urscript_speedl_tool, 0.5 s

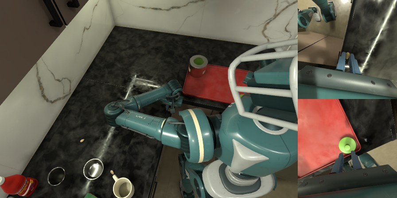R 479 836 554, 0 100 0, 84 0 -54, 24. L 55 912 515, -8 100 3, -96 -9 27, 13. Base. Camera 927, -6 84 54, 100 7 0

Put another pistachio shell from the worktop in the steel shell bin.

speedl(in_tool([0.000, 0.000, 0.000, 0.00, 0.00, 0.00]), a=5) # right
rq_move(200) # right
speedl(in_tool([-0.106, 0.028, -0.126, 0.15, 0.01, -0.01]), a=5) # left
rq_move(228) # left
set_base([0.000, 0.000, 0.000])
